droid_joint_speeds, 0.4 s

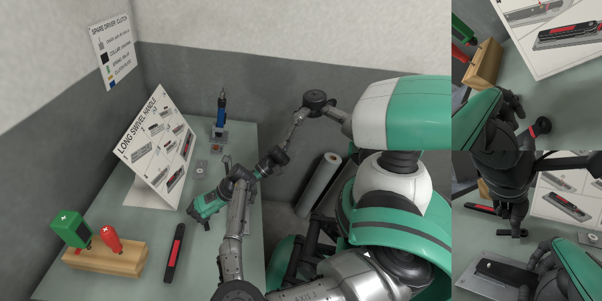R joints 105 38 -104 126 40 -42 96, 439 83 21, -16 47 -87, 92 38 4, 13, tips 17 27 107, 18 66 108, 6 45 62, -10 43 56, -22 41 51. L joints 98 50 -90 121 47 -103 113, 524 187 19, 0 0 -100, -71 -70 0, 15, tips 17 -26 106, 17 -69 107, 6 -43 74, -10 -40 66, -21 -39 59. Torso joints 114. Base. Camera 327 508 661, 30 -68 -67, -87 -48 9

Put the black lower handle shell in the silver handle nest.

[-0.01, 0.00, -0.01, -0.01, 0.00, 0.01, -0.02, 1.00, 0.000, 0.000, 0.000, 0.000, 0.000, 0.000, 0.000, 0.000, 0.000, 0.000, 0.000, 0.000, 0.000, 0.000, 0.000, 0.00, 0.00, 0.00, 0.00, 0.00, 0.00, 0.00, 0.84, 0.000, 0.000, 0.000, 0.000, 0.000, 0.000, 0.000, 0.000, 0.000, 0.000, 0.000, 0.000, 0.000, 0.000, 0.000, 0.000, 0.000, 0.000, 0.000]
